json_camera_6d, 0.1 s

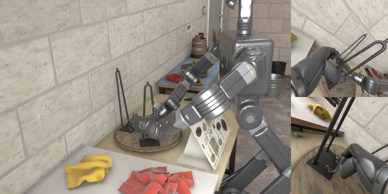R 5 209 1574, -23 95 20, -93 -15 -34, 0, tips 22 44 80, 18 44 123, 6 44 75, -10 40 66, -22 39 60. L 2 93 1390, 24 -14 96, 97 1 -24, 80, tips 15 1 124, 21 -94 125, 4 -94 126, -13 -95 122, -27 -95 107. Base. Camera 818, -4 -93 -37
{"right": {"position": [0.005, 0.209, 1.574], "rotation": [0.289, 0.259, -0.921, -0.930, -0.153, -0.335], "gripper": 0.000, "thumb": [0.022, 0.044, 0.080], "index": [0.018, 0.044, 0.123], "middle": [0.006, 0.044, 0.075], "ring": [-0.010, 0.040, 0.066], "little": [-0.022, 0.039, 0.060]}, "left": {"position": [0.002, 0.093, 1.390], "rotation": [-0.027, -0.990, -0.140, 0.970, 0.008, -0.242], "gripper": 0.080, "thumb": [0.015, 0.001, 0.124], "index": [0.021, -0.094, 0.125], "middle": [0.004, -0.094, 0.126], "ring": [-0.013, -0.095, 0.122], "little": [-0.027, -0.095, 0.107]}, "base": [0.000, 0.000, 0.000]}

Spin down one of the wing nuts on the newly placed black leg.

{"right": {"position": [0.005, 0.211, 1.568], "rotation": [0.290, 0.260, -0.921, -0.929, -0.154, -0.336], "gripper": 0.000, "thumb": [0.022, 0.044, 0.081], "index": [0.017, 0.048, 0.124], "middle": [0.006, 0.044, 0.074], "ring": [-0.010, 0.040, 0.066], "little": [-0.022, 0.039, 0.060]}, "left": {"position": [0.002, 0.093, 1.390], "rotation": [-0.027, -0.990, -0.140, 0.970, 0.008, -0.242], "gripper": 0.080, "thumb": [0.015, 0.001, 0.124], "index": [0.021, -0.094, 0.125], "middle": [0.004, -0.094, 0.126], "ring": [-0.013, -0.094, 0.122], "little": [-0.027, -0.095, 0.107]}, "base": [0.000, 0.000, 0.000]}
